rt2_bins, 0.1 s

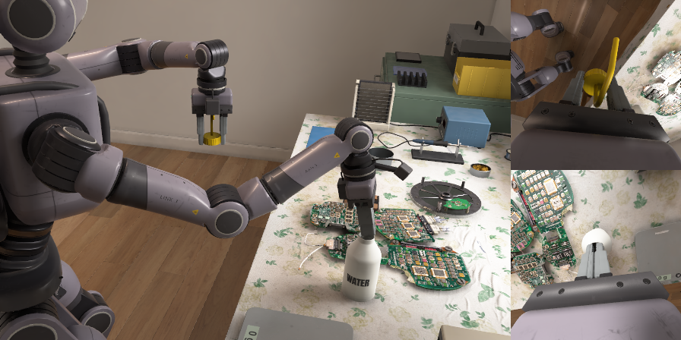R 581 -453 173, 17 -19 -97, -75 -66 0, 5. L 429 -51 256, -1 1 -100, 90 -43 -1, 43. Camera -96 -1042 743, 49 74 -46, 84 -54 3

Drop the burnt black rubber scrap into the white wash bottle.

0 128 128 128 128 128 128 217 128 128 128 128 128 128 167
